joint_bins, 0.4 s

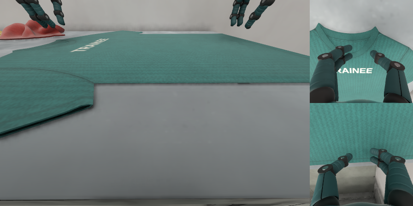R joints 89 61 -32 86 76 -111 38, 590 -279 216, 4 1 -100, 100 1 4, 42, tips 0 -30 145, 12 28 146, -12 29 146. L joints 115 78 -79 87 -81 87 36, 585 314 218, 4 -1 -100, 100 1 4, 43, tips 0 30 145, 12 -29 147, -12 -30 147. Torso joints 342. Base. Head 0 40. Camera 175 0 228, 76 0 -65, 0 -100 0

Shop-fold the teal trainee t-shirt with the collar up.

128 126 140 131 122 120 128 84 128 128 128 128 128 128 128 128 128 116 129 155 132 119 139 131 85 128 128 128 128 128 128 128 128 128 115 128 128 128 128 128
